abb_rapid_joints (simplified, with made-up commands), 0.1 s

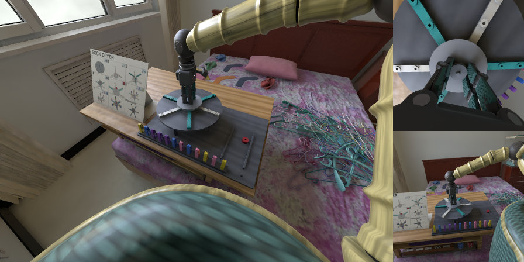R joints 128 -2 65 93 130 68 163, 610 267 138, 0 -1 -100, -100 -9 0, 32. Torso joints 478. Camera 122 29 523, 60 25 -76, 38 -93 0
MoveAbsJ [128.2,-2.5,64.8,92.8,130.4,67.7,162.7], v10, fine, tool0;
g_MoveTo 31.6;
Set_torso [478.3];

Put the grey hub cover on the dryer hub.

MoveAbsJ [127.9,-2.6,64.5,93.0,130.1,67.2,162.9], v40, fine, tool0;
g_MoveTo 0.0;
